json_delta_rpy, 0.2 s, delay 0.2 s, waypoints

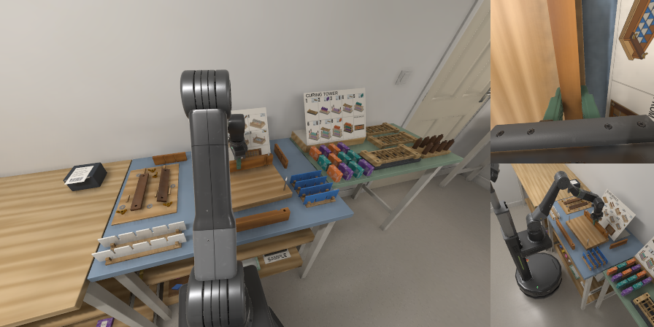R 596 -169 929, 0 0 -100, 100 4 0, 24. Base. Camera -84 -23 1491, 75 -20 -62, -26 -97 0

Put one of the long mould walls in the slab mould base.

{"arm": {"position": {"x": -0.2, "y": 0.3, "z": -12.5}, "rotation": {"roll": 0.4, "pitch": 0.2, "yaw": -0.1}, "grip": 0.45}, "base": {"forward": 0.0, "left": -0.1, "turn_left": 0.0}}
